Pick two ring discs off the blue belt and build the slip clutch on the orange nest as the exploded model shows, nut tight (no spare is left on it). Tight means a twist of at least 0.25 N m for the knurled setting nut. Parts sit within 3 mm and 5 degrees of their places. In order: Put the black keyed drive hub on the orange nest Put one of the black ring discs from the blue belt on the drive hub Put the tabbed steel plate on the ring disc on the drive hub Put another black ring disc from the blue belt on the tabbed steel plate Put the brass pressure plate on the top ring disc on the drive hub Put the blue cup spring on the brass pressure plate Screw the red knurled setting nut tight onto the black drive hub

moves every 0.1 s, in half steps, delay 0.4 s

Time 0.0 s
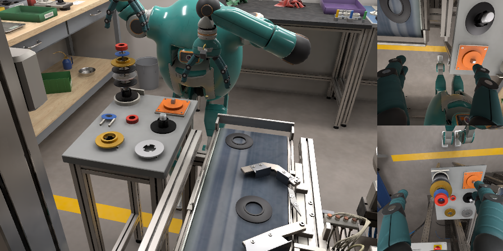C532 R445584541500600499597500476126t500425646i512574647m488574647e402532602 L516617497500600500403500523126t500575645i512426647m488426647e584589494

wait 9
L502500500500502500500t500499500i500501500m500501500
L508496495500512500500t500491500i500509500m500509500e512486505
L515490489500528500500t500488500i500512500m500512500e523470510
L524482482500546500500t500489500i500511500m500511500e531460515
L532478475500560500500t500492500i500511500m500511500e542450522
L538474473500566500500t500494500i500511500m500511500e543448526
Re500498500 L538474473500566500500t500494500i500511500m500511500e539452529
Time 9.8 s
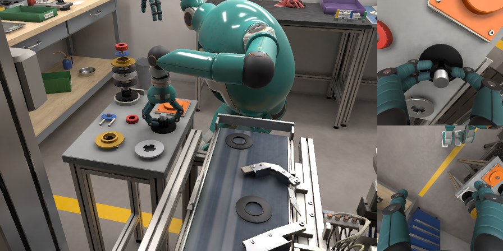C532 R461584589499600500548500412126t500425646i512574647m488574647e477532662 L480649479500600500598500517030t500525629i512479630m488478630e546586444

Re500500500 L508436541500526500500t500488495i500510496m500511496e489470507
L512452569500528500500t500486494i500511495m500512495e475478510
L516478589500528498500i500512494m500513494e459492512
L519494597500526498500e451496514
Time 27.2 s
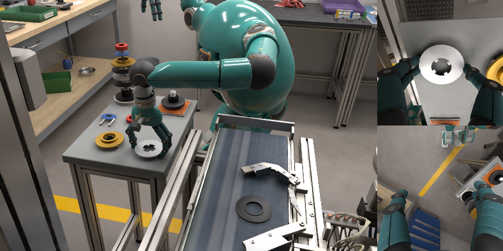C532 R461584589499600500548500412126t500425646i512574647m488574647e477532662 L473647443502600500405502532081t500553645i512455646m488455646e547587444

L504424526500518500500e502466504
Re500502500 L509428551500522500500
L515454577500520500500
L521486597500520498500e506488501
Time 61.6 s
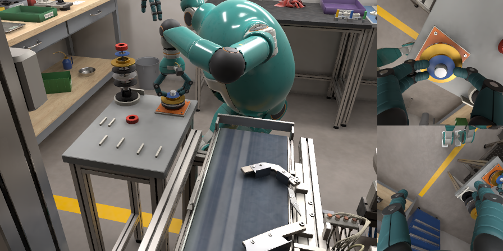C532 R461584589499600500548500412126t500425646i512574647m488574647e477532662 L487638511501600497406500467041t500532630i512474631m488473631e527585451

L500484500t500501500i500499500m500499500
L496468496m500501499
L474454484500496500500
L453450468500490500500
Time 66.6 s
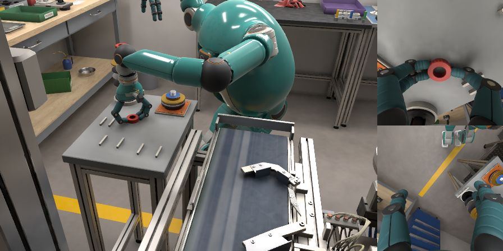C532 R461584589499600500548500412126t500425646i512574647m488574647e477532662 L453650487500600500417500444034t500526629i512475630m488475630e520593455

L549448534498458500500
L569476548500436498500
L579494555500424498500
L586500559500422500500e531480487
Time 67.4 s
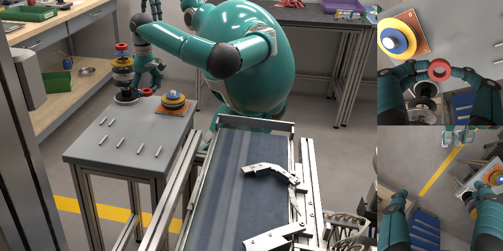C532 R461584589499600500548500412126t500425646i512574647m488574647e477532662 L470630499499600499457499410034t500526629i512475630m488475630e527581452

L519502514502482498500
hold
hold
L500500500
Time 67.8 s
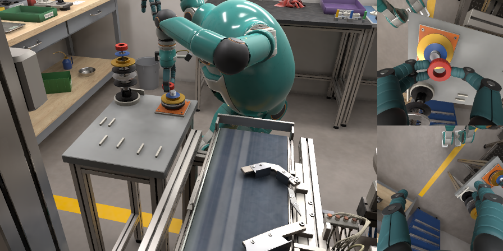C532 R461584589499600499548500412126t500425646i512574647m488574647e477532662 L485630510499600499502499400034t500526629i512475630m488475630e530578451

hold
hold
hold
hold
L500506500500490500500
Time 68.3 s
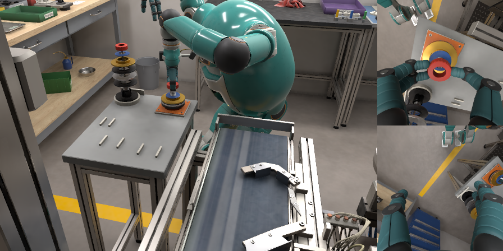C532 R461584589499600500548500412126t500425646i512574647m488574647e477532662 L487630511500600500507500400034t500526629i512475630m488475630e530578451

L500512498502482502500
L500516498504480502500
L500518498504480502500
L500518500502488500500
L500516500500496500500
hold
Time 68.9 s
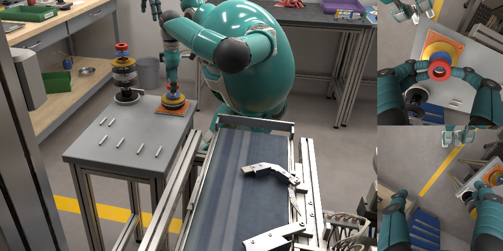C532 R461584589499600499548500412126t500425646i512574647m488574647e477532662 L487631511499600501516501401034t500526629i512475630m488475630e531579450

hold
hold
L498504500500550500500
L498504500500598500500e494510501
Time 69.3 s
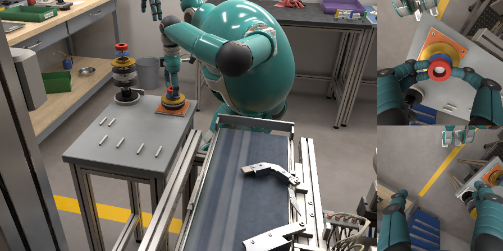C532 R461584589499600499548500412126t500425646i512574647m488574647e477532662 L487635511499600502523502403034t500526629i512475630m488475630e532581450

L498504500502616500500
L498502500500620500500
L498502502500620500500
L496502502500618500500e488508505
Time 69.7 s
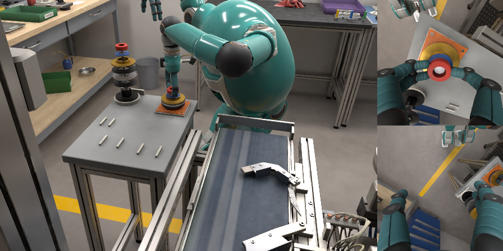C532 R461584589499600500548500412126t500425646i512574647m488574647e477532662 L487635511499600502499502400034t500526629i512475630m488475630e531582450

L498502502500618498500
L498502502500620500500
L498502502502620500500
L498502504500618500500
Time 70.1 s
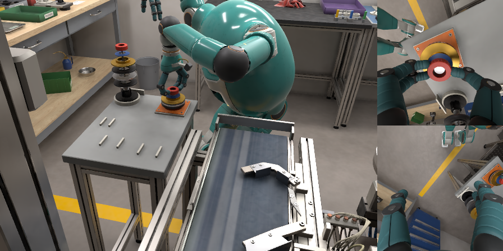C532 R461584589499600499548500412126t500425646i512574647m488574647e477532662 L487635511501600501422502437034t500526629i512475630m488475630e529585450

L500502504500618500500e488512505
L500502504500620498500
L500502504500620498500e492510503
L500502504500618500500
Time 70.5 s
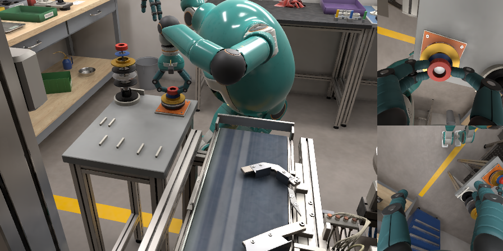C532 R461584589499600500548500412126t500425646i512574647m488574647e477531662 L486635511502600500402502521034t500526629i512475630m488475630e527588451

L502502502500618500500
L502502502500620500500
L502502502500620500500e504506498
L502502502500618500500
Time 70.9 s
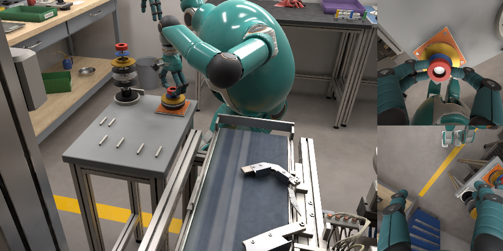C532 R461584589499600499548500412126t500425646i512574647m488574647e477532662 L487635511501600497455503589034t500526629i512475630m488474630e526590451

L502502500500618498500e506498497
L502502500500618498500e510488495
L502502500500618500500
L502502500500618500500
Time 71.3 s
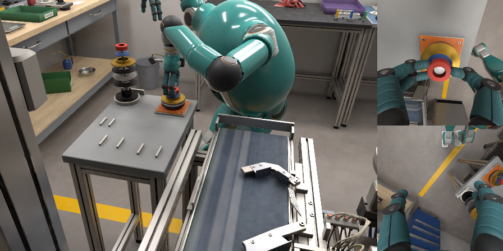C532 R461584589499600500548500412126t500425646i512574647m488574647e477532662 L487635511498600497541503591034t500526629i512475630m488475630e527592451

L500502498500616500500e506510497
L500502498500618500500
L500502498500618500500
L498502498500610498500
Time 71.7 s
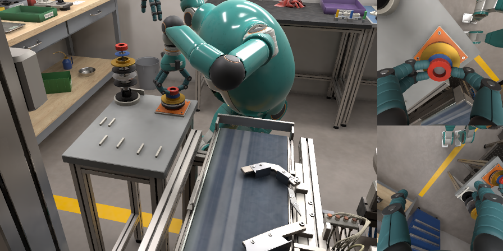C532 R461584589499600500548500412126t500425646i512574647m488574647e477532662 L487635511497600499597503526034t500526629i512475630m488475630e528592450

L498502500500570498500
hold
L500502500
hold
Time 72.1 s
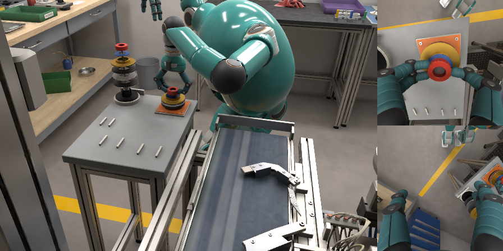C532 R461584589499600499548500412126t500425646i512574647m488574647e477532662 L487635511497600501582503442034t500526629i512475630m488475630e529594450

Lt500490496i500510497m500510496
L500502500500498500500t500496499i500503499m500504499
L500502500500496500500t500501500i500499500m500499500
L500502500500492500500t500502500i500498500m500498500
L500502500500482500500t500503500i500497500m500497500
L500502500500444500500t500504501i500496500m500496500e504486498
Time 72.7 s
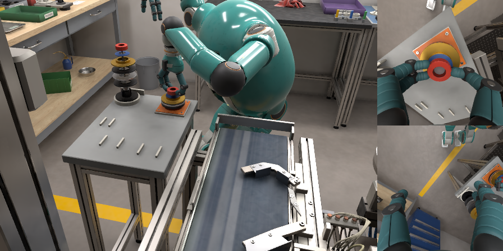C532 R461584589499600499548500412126t500425646i512574647m488574647e477532662 L487635511498600501568502427034t500526629i512475630m488475630e529595450

L500500500500404500500
L500498500500386500500t500502500
L498498500500384500500
L498498500500384500500
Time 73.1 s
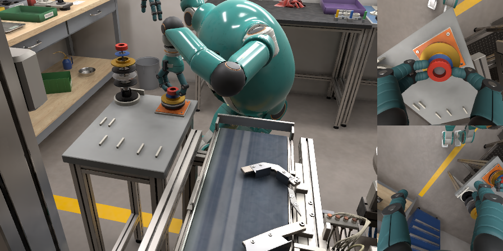C532 R461584589499600500548500412126t500425646i512574647m488574647e477532662 L487636511498600501576503436040t500529629i512472631m488472631e529594450

L500500500500382500500e498484502
L500500500500382500500
L500500500500382500500
L500500500500382500500
